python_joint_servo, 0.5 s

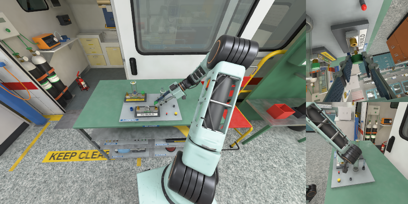R joints 38 41 12 98 40 75 41, 485 -28 114, 2 81 -59, -100 2 0, 29. Torso joints 281. Camera -1 117 630, 69 -16 -71, -22 -98 0
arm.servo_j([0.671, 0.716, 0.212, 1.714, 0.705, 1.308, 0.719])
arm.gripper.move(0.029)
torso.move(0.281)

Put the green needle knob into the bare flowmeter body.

arm.servo_j([0.670, 0.733, 0.210, 1.710, 0.703, 1.301, 0.711])
arm.gripper.move(0.024)
